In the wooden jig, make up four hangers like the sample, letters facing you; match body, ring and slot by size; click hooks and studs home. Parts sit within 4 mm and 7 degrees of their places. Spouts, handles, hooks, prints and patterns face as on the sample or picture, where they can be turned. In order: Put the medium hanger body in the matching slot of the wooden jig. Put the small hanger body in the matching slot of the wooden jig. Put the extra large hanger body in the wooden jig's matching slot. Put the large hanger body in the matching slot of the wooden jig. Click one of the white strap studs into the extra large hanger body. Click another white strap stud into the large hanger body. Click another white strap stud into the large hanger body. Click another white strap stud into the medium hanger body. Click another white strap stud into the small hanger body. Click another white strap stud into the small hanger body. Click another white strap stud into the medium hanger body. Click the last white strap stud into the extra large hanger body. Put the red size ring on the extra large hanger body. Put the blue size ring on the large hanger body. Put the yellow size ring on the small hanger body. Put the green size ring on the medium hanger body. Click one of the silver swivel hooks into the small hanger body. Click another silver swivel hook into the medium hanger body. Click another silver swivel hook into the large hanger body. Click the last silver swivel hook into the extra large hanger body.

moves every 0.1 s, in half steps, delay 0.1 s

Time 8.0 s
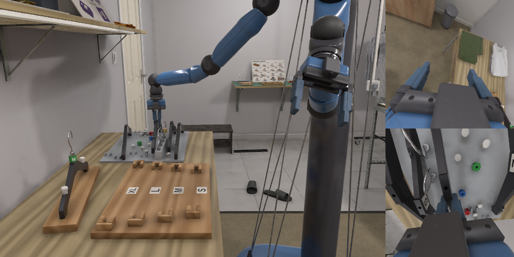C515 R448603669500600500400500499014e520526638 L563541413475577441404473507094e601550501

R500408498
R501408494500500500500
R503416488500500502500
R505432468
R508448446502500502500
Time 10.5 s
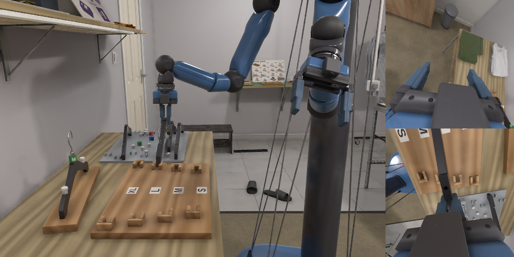C515 R469579561497600499400497503014e540541596 L563541413475577441404473507094e601550501

R520524402
R520526404498500498500
R520530406
R518538412
R514544431
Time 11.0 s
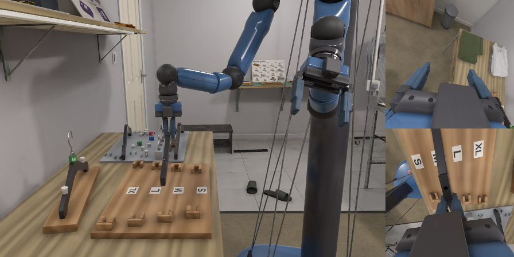C515 R474586534500600500400500503014e537536583 L563541413475577441404473507094e601550501

R508546455
R503540478
R501530494
R500514502
hold
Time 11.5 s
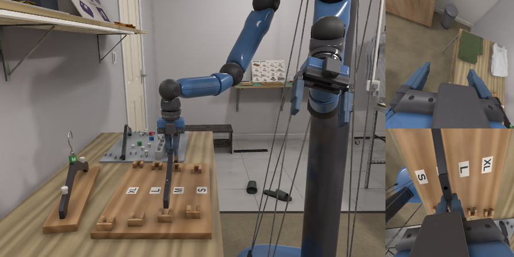C515 R477598523500600500400500503014e536532576 L563541413475577441404473507094e601550501

hold
hold
R498512500500502500500
R496524499
R498522500
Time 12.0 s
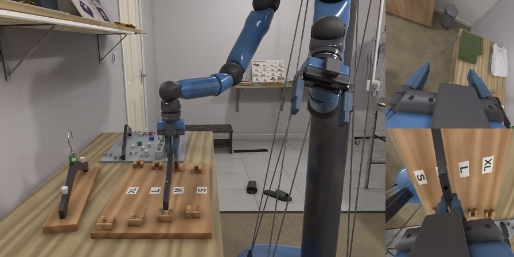C515 R477600523500600500400500503014e535532576 L563541413474577441404473507094e601550501

R500516500
R500516500
R500516500
R500514500
R500514500
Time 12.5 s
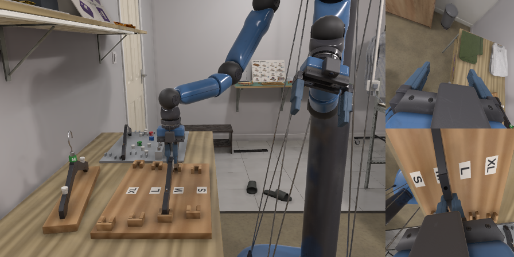C515 R476605523500600500400500504014e534530575 L563541413475577441404473507094e601550501

hold
hold
R502502500500500500513
hold
L500500500
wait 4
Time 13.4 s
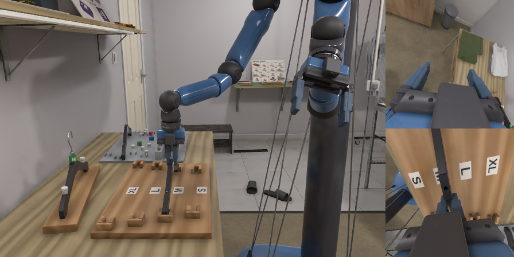C515 R476607523500600500400500504014e534530575 L563541413474577441404473507094e601550501

R500502500
hold
hold
hold
hold
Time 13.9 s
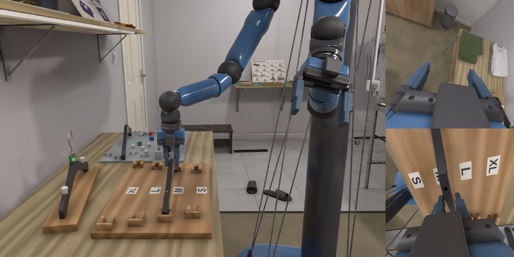C515 R476607523500600500400500504027e534530575 L563541413475577441404473507094e601550501

R500496500
R500482500
R501466504
R499452520
R497446540
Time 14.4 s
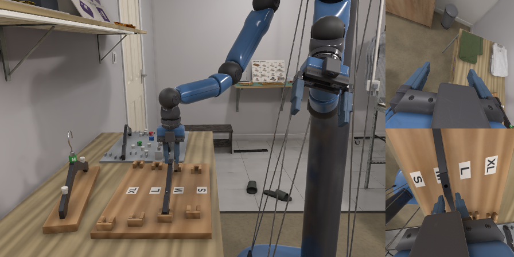C515 R476603523500600500400500504027e535531576 L563541413475577441404473507094e601550501

R497450565
R496458587
R494468599
R493474603
R494480605
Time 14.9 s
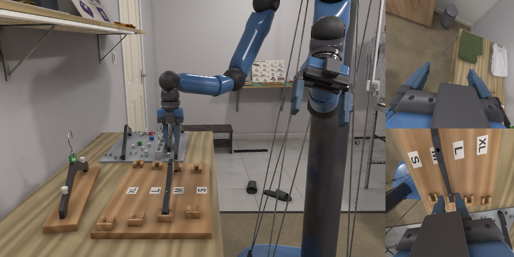C515 R475591542500600499400500504027e540539588 L563541413474577441404473507094e601550501

R494482605
R494484607
R494488607
R494490607
R492490605502500500503
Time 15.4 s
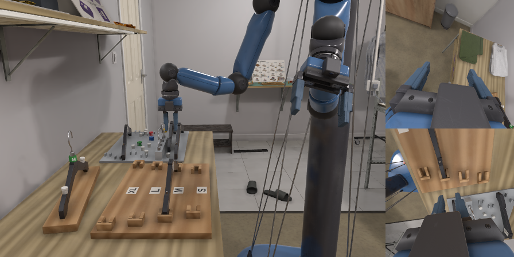C515 R473586571500600499400500504027e546544601 L563541413474577441404473507094e601550501

R492490605
R494492605
R494494605
R494494605
R494494605
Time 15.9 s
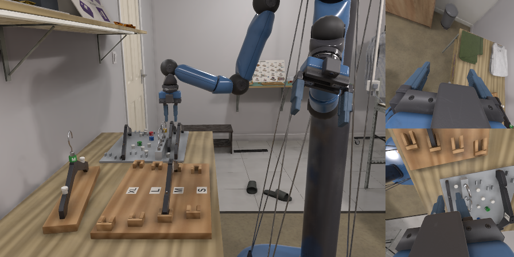C515 R471584600500600500400500504030e548546610 L563541413474577441404473507094e601550501

R492496607
R492496605
R492498605
R492500605
R494502605
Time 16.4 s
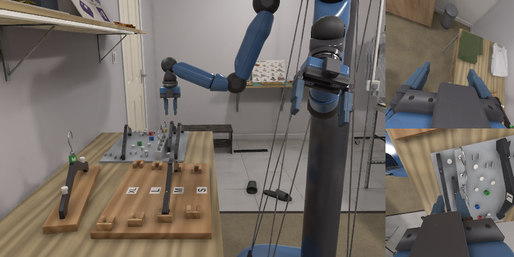C515 R469583630500600500400500504030e546545618 L563541413474577441404473507094e601550501

R494504605
R494508605
R493514603
R495520593
R496530573
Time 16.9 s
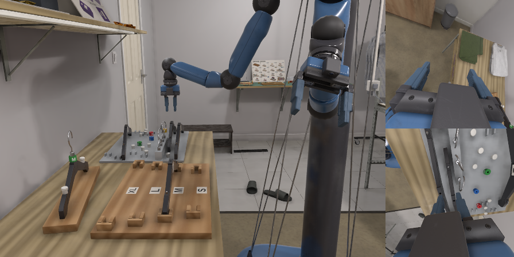C515 R468585659500600500400500504030e540542629 L563541413474577441404473507094e601550501

R497538551
R499538524
R499530506
R500516498
R500504498
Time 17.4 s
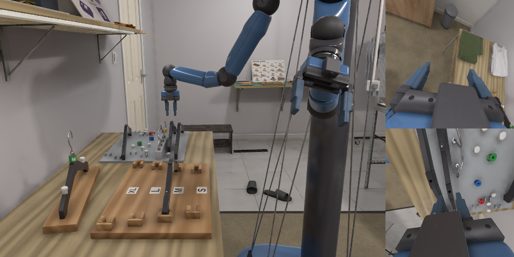C515 R467594671500600500400500504030e538539634 L563541413474577441404473507094e601550501

hold
hold
R500512500
R500528498
R500536498
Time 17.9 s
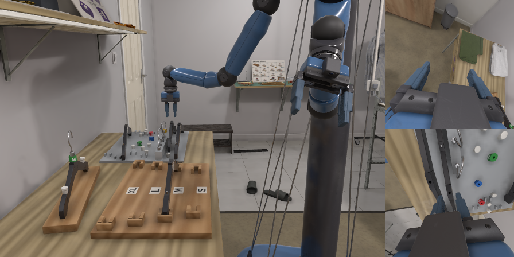C515 R467596671500600500400500504030e538540634 L563541413474577441404473507094e601550501

R500536500500498500500
R500530500
R500524500
R500520500
R500518500
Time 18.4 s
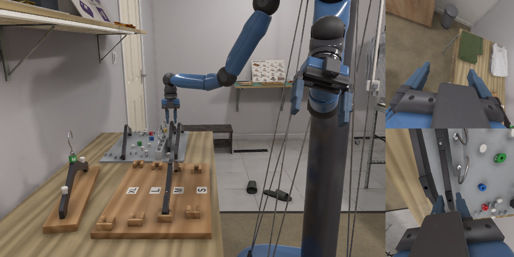C515 R467605671500600500400500503030e538539634 L563541413475577441404473507094e601550501

hold
R500502500
hold
R500500500500500500469
hold
hold
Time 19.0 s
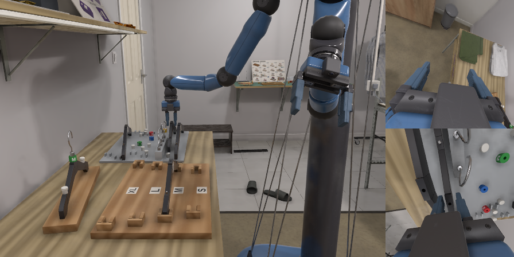C515 R467607671500600500400500503030e538539634 L563541413475577441404473507094e601550501

hold
hold
hold
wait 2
R500482500
R500462500
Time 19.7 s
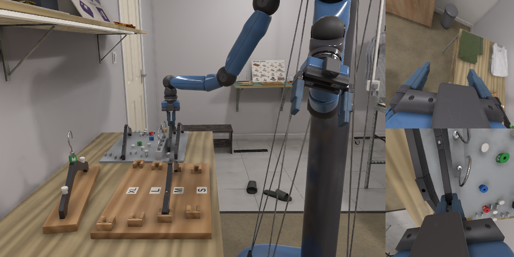C515 R467607671500600500400500503015e537539634 L563541413475577441404473507094e601550501

R500446500
R502434498
R500416500
R498404500
R493410494502502502500
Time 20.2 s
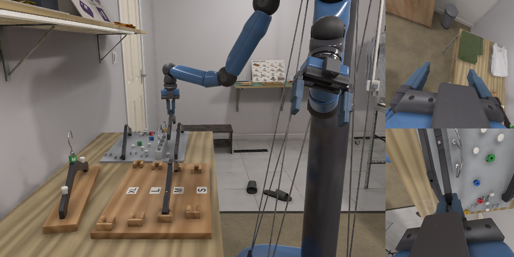C515 R467589671499600500400499503015e538539634 L563541413475577441404473507094e601550501

R485424484
R467438464500506500500
R449450443500510500500
R438462428500512500500
R434470419500514502500
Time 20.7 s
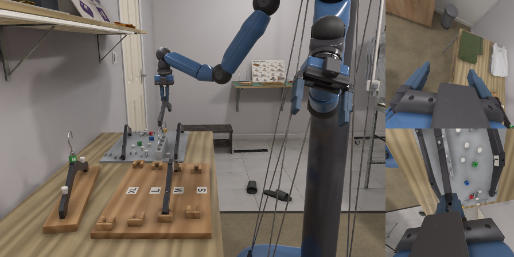C515 R458571661498600501400498509015e531536633 L563541413475577441404473507094e601550501

R435478415498514502500
R438484414498516500500
R441486410498518500500
R445490407498520500500
R450492404498522500500
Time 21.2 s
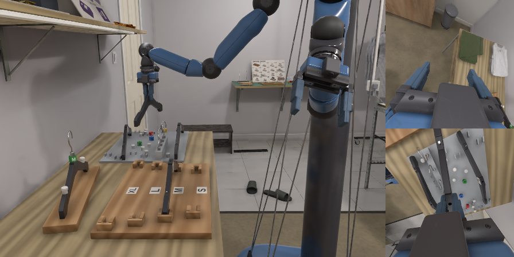C515 R439566634499600500404499527015e516527623 L563541413475577441404473507094e601550501

R453494401500524498500
R457498400500526500500
R464500397500528500500
R472502397500530500500
R479502395500534502500
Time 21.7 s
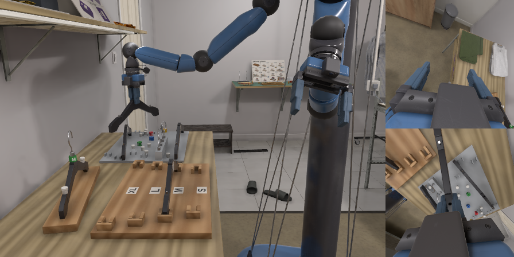C515 R429566609500600501412500548015e509520613 L563541413475577441404473507094e601550501

R491504397500536502500
R500506402498536500500
R505506409498538500500
R511508414500538500500
R518506420500538502500
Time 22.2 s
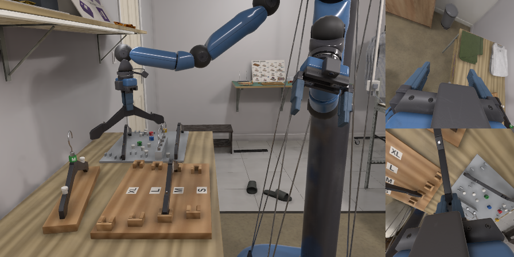C515 R428568582501600500434500575015e505514600 L563541413475577441404473507094e601550501

R524506423500538502500
R529506429500536500500
R532506433500536500500
R535506438498538500500
R538506441498538500500
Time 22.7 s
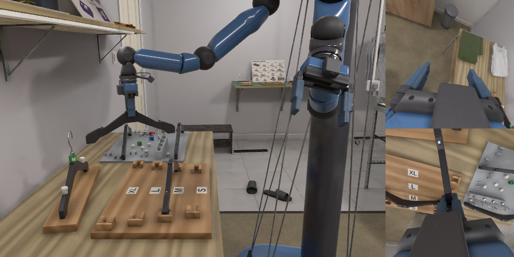C515 R436570560500600500469500595015e511517588 L563541413475577441404473507094e601550501

R539504445500538500500
R541506448500538500500
R542506450500536500500
R544504453500536500500
R543504455500538500500
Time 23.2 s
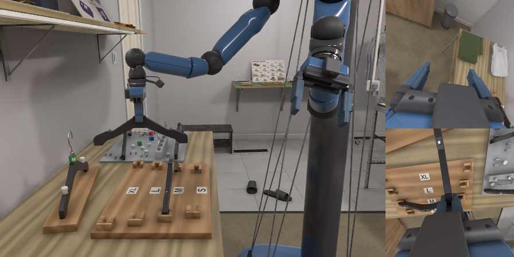C515 R446572546500600500501500600015e516520583 L563541413475577441404473507094e601550501

R543506456498538500500
R544506461498538500500
R545504463500538500500
R547506464500536500500
R545506463500536500500
